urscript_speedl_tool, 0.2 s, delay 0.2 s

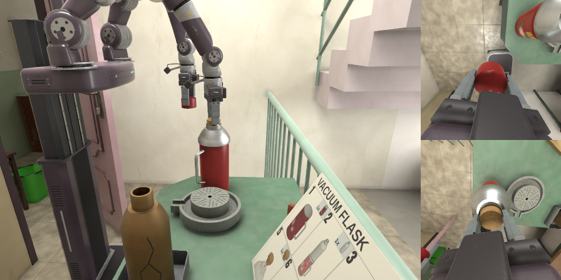R 6 249 941, 0 100 1, 22 0 -98, 50. L -99 215 1134, -1 100 0, -27 0 -96, 64. Base. Camera 539, -1 33 94, 100 2 0

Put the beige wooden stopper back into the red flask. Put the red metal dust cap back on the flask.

speedl(in_tool([0.000, 0.000, 0.000, 0.00, 0.00, 0.00]), a=5) # right
rq_move(49) # right
speedl(in_tool([0.000, 0.000, 0.000, 0.00, 0.00, 0.00]), a=5) # left
rq_move(107) # left
set_base([0.000, 0.000, 0.00])
